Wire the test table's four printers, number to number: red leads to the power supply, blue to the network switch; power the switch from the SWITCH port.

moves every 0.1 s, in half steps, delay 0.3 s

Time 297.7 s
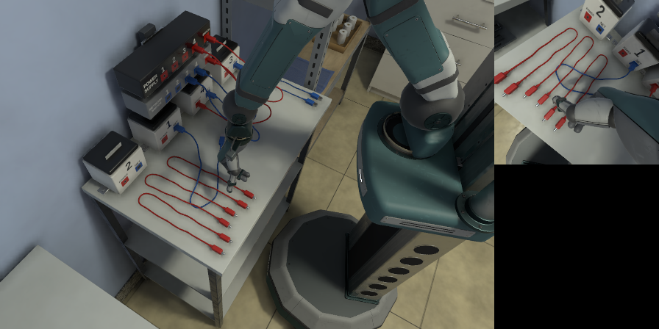C555 R513691371551580469432560541000t571553606i520545620m505546618e549553377

R503500538500510500500 B500500525
R502500536500510500500 B500500525
R502500536500510500500 B500500524
R502500536500510500500 B500500524
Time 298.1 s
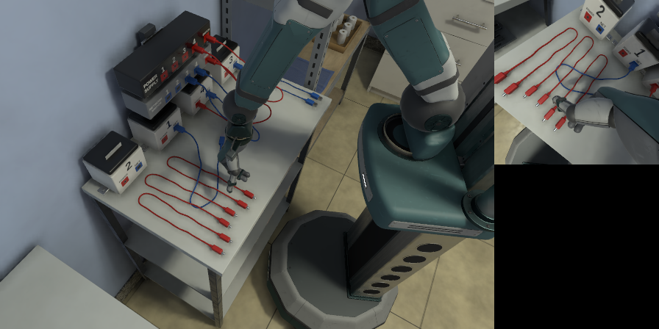C555 R513691371551580469432560542000t571553606i520545620m505546618e549553376

R503500535500508500500 B500500523
R502500533500508500500 B500500523
R502500533500510500500 B500500522
R500500534500510500500 B500500522
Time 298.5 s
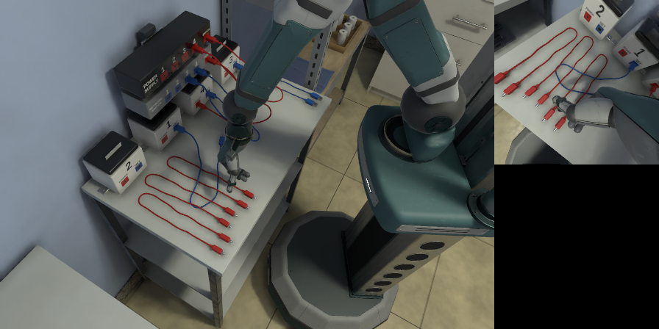C555 R513691371551580469432560542000t571553606i520545620m505546618e549553376

R502500533500508500500 B500500522
R502500533500508500500 B500500521
R502500530500508500500 B500500520
R502500530500508500500 B500500520
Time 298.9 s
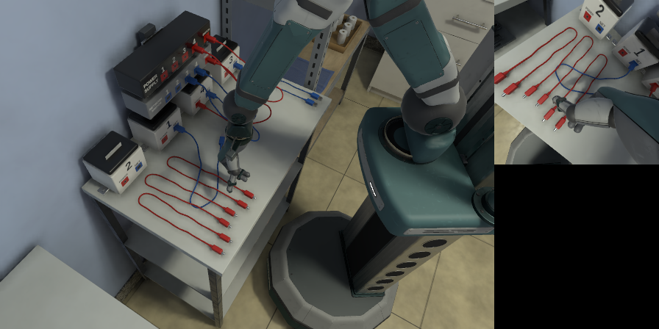C555 R513691371551580468432560542000t571553606i520545620m505546618e549553376

R502500530500508500500 B500500520
R501500529500508500500 B500500519
R500500527500508500500 B500500518
R501500529500508500500 B500500517
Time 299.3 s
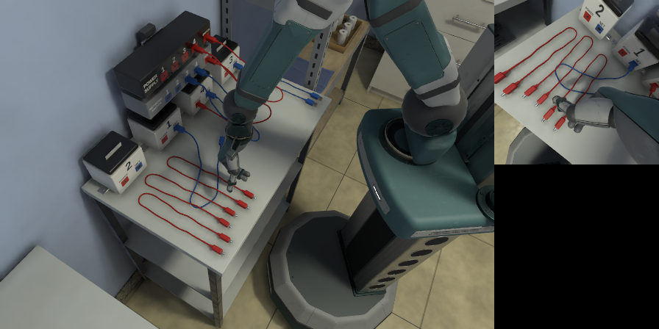C555 R513691372551580469432560542000t571553606i520545620m505546618e549554375

R503500528500506500500 B500500517
R502500526500506500500 B500500516
R500500524500506500500 B500500516
R500500524500506500500 B500500514
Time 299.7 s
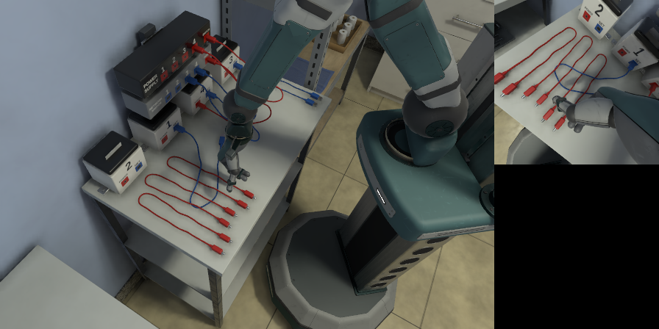C555 R513691372551580468432560542000t571553606i520545620m505546618e549554375

R502500523500506500500 B500500514
R501500522500506500500 B500500513
R501500519500506500500 B500500513
R501500519500506500500 B500500512
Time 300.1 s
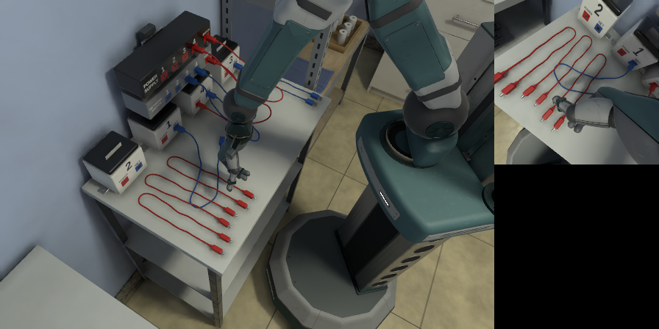C555 R513691372551580468432560542000t571553606i520545620m505546618e549554375

R501500519 B500500511
R501500519500504500500 B500500510
R502500516500504500500 B500500509
R501500514500504500500 B500500508
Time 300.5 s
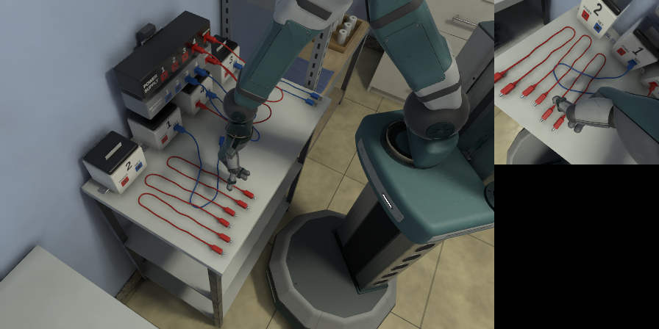C555 R513691373551580468432560543000t571553606i520545620m505546618e549554375

R501500514500504500500 B500500508
R499500513500504500500 B500500507
R501500512 B500500506
R500500510500502500500 B500500505
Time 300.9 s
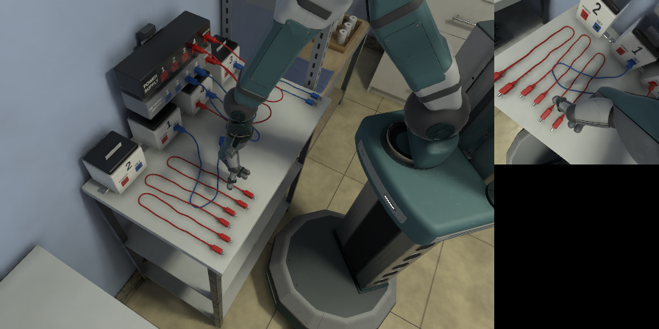C555 R513691373551580468432560543000t571553606i520545620m505546618e549554375

R501500509500504500500 B500500505
R500498507 B500500504
R500498507
R500500507 B500500501
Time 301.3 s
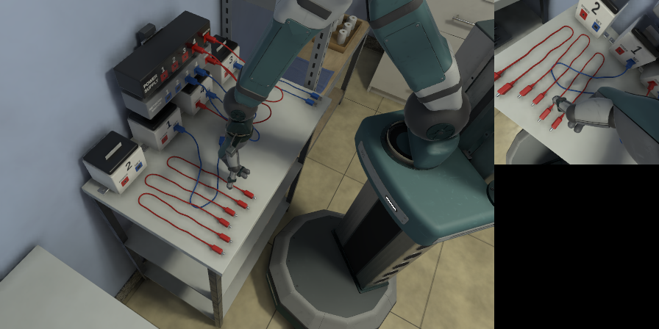C555 R513691374551580468433560543000t571553606i520545620m505546618e549554375

R501500504500502500500
R500500503
hold
R500500503
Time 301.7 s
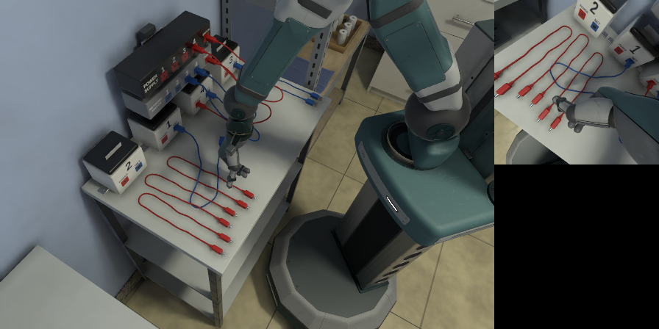C555 R513691374551580467433560543000t571553606i520545620m505546618e549554376

hold
R501500502
hold
hold
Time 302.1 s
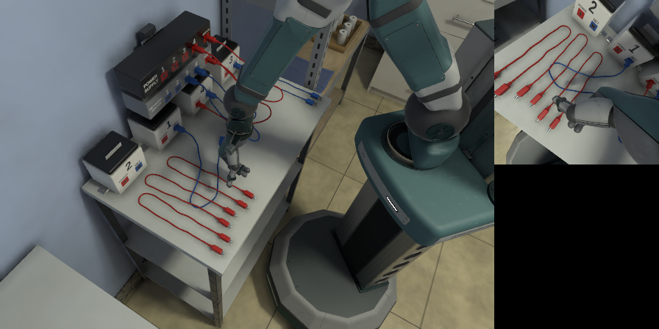C555 R513691375550580467433560544000t571553606i520545620m505546618e550554376

hold
R500504500
R500510503
R499522506500498500500
R498530507500496500500
R499530506
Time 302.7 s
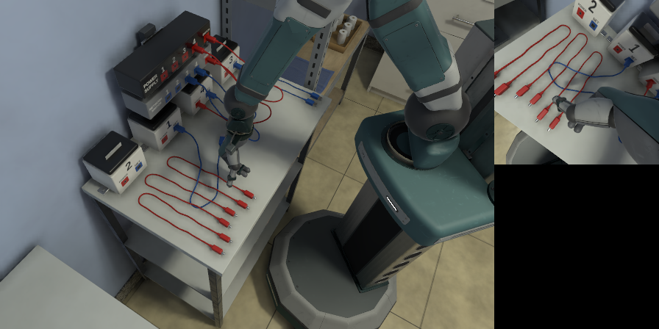C555 R513691375550580467433560544000t571553606i520545620m505546618e549554376

R499524506
R501516504500498500500
hold
R500502500
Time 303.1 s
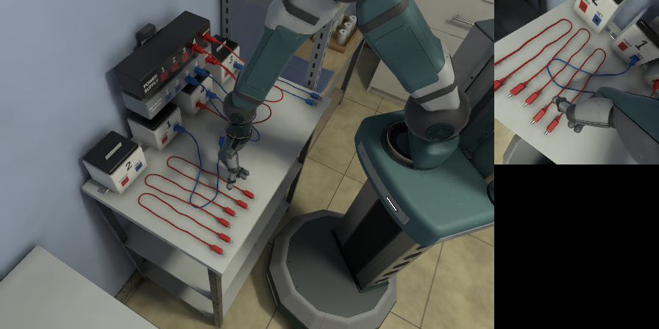C555 R513697376551580468433560543000t571553606i520545620m505546618e546558377

hold
hold
Rt489502504m501489488
Rt489501505m501482483
Rm500484482
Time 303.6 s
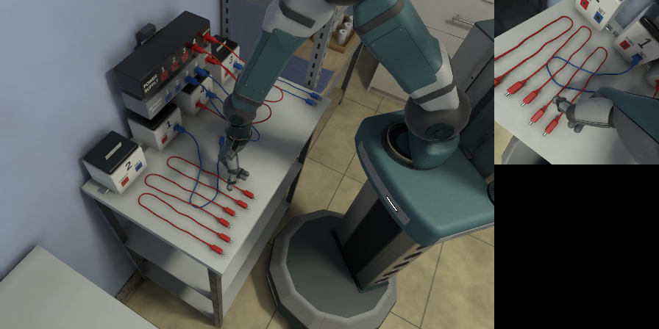C555 R513698377551580468432560542000t571553606i520545620m505546618e544559378

Rt497500501m500491485
Rm500496489
Rm500499491
Rm500500492
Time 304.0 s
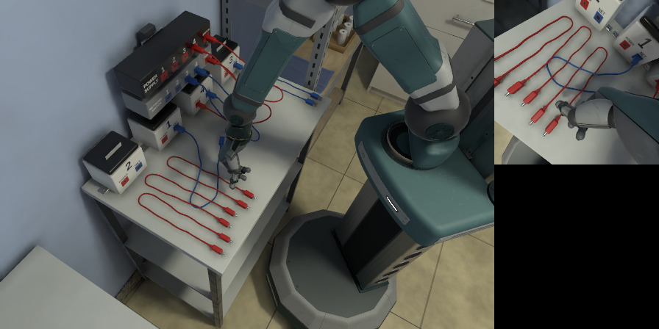C555 R513698377551580468432560542000t560554611i520545620m505528599e544559378

Rm500501492
Rm500502493
Rm500503493
Rm500503493
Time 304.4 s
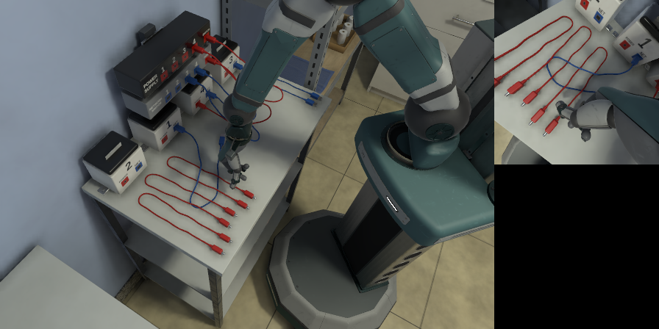C555 R513698377551580468432560542000t559554610i520545620m505526588e544559378

Rm500503493
hold
R508506494500502500500m500503496
R516512488500504500500m500503496
